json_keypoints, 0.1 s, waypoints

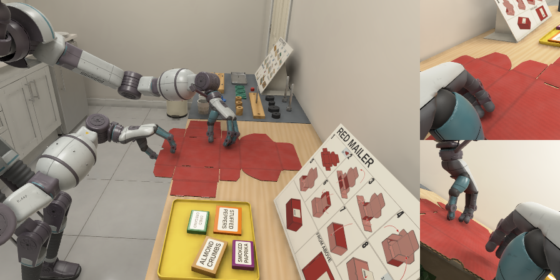R 651 -34 879, 64 0 -77, 77 1 64, 51, tips 21 22 153, 29 93 155, 6 93 155. L 852 66 886, -14 -36 -92, -86 51 -7, 51, tips 22 -22 153, 30 -93 155, 6 -93 154. Base. Camera 847 -1011 1460, -3 88 -47, 100 4 3
{"right": {"points": [574.4, -33.5, 971.4, 623.4, -34.3, 856.4, 677.9, -33.6, 901.2], "thumb": [21.4, 22.3, 153.4], "index": [29.4, 93.5, 154.7], "middle": [5.9, 93.1, 154.5]}, "left": {"points": [869.0, 108.9, 997.0, 822.1, 84.2, 883.7, 882.7, 48.2, 888.5], "thumb": [22.0, -22.1, 153.2], "index": [29.8, -93.2, 154.7], "middle": [6.4, -93.2, 153.7]}, "base": [0.0, 0.0, 0.000]}

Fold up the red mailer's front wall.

{"right": {"points": [596.5, -33.9, 1010.3, 640.4, -34.6, 893.4, 696.0, -33.6, 934.8], "thumb": [21.5, 22.6, 153.4], "middle": [5.9, 93.0, 154.5]}, "left": {"points": [868.6, 107.9, 984.9, 821.7, 82.8, 871.9, 881.4, 47.6, 876.3], "thumb": [21.4, -22.4, 153.4], "index": [29.9, -92.9, 154.9], "middle": [6.0, -93.1, 154.5]}, "base": [-0.4, -0.2, 0.000]}
